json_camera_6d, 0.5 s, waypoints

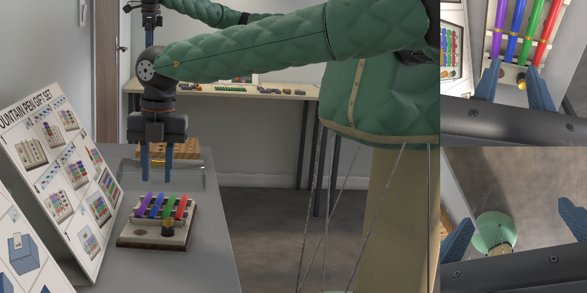R -254 -355 1788, -5 97 25, -8 -25 96, 110. L -125 56 982, -5 97 25, 100 6 -3, 33. Camera 422, 5 -97 -25
{"right": {"position": [-0.254, -0.355, 1.788], "rotation": [-0.995, -0.031, -0.095, -0.084, -0.252, 0.964], "gripper": 0.110}, "left": {"position": [-0.125, 0.056, 0.982], "rotation": [0.048, -0.248, 0.968, 0.998, 0.061, -0.034], "gripper": 0.033}}

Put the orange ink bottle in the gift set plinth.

{"right": {"position": [-0.255, -0.355, 1.787], "rotation": [-0.995, -0.032, -0.096, -0.085, -0.252, 0.964], "gripper": 0.110}, "left": {"position": [-0.211, 0.006, 1.155], "rotation": [0.047, -0.249, 0.967, 0.998, 0.061, -0.033], "gripper": 0.033}}
